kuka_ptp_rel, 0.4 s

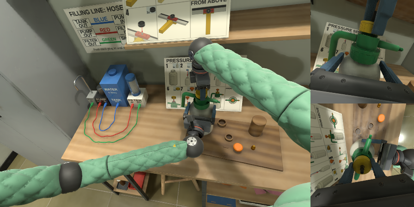R joints 70 49 -80 94 77 -86 -64, 825 -315 269, 0 0 -100, -95 -31 0, 47. L joints 31 -9 -64 70 -66 -62 -92, 821 -315 183, 100 -1 1, -1 -100 0, 105. Torso joints 940. Base. Camera 276 -404 842, 59 35 -73, 31 -93 -19

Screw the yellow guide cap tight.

R: PTP_REL {A1 -2.29, A2 -0.22, A3 3.12, A4 0.05, A5 -1.42, A6 -1.26, A7 44.77}
R: GRIP(38.9)
L: PTP_REL {A1 -0.01, A2 -0.01, A3 -0.02, A4 -0.10, A5 -0.06, A6 0.02, A7 0.12}
L: GRIP(90.0)
SET_torso({t1 0.9})
